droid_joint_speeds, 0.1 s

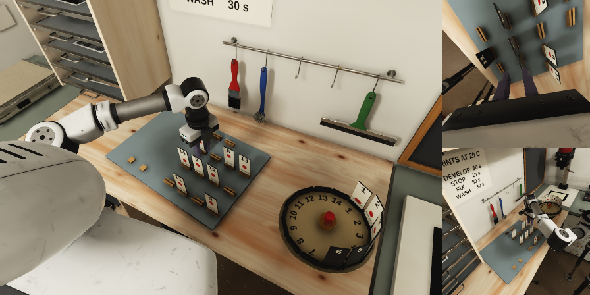R joints -65 111 76 116 65 93 -117, 645 12 190, -1 0 -100, 88 -47 -1, 26. Torso joints 646. Base. Camera 119 -261 844, 63 25 -74, 31 -95 -5

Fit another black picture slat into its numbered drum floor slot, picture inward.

[-0.09, -0.08, 0.24, -0.10, 0.20, -0.14, -0.16, 0.76, 0.000, 0.000, 0.000, 0.00]
